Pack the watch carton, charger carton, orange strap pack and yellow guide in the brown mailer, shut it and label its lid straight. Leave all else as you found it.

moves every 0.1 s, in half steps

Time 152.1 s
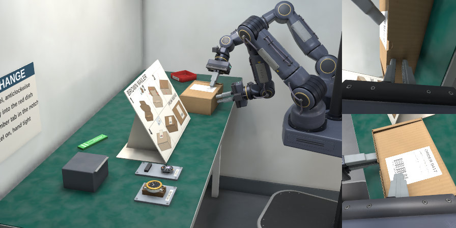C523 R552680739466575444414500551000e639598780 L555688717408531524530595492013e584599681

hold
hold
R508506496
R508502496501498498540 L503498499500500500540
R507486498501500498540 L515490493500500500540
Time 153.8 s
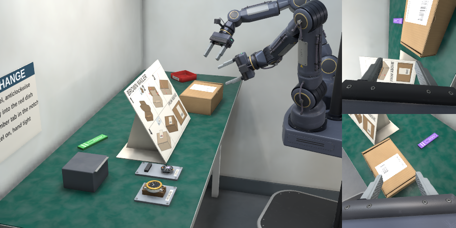C523 R550650758448573456435500576070e656586777 L558654701414547522545588488069e625576631

hold
hold
hold
hold
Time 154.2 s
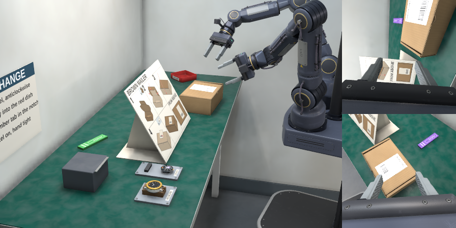C523 R550650758448573456435500576070e656586777 L558654701414547522545588488069e625576631

hold
hold
hold
hold
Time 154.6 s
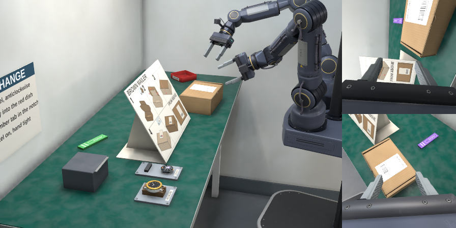C523 R550650758448573456435500576070e656586777 L558654701414547522545588488069e625576631

done
